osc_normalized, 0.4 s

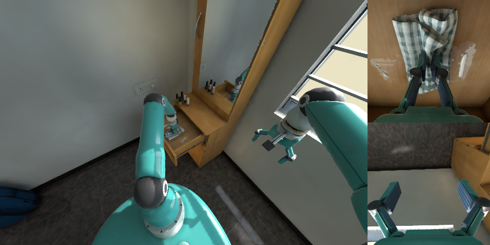R 482 68 1037, 0 0 -100, 0 100 0, 96. L 352 599 630, 1 1 -100, -1 100 1, 8. Camera 103 64 1460, 35 53 -77, 83 -55 0

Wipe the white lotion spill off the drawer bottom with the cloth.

[0.000, 0.000, 0.000, 0.000, 0.000, 0.000, -1.00, 0.159, -0.097, -0.001, 0.000, 0.000, 0.000, 0.91]
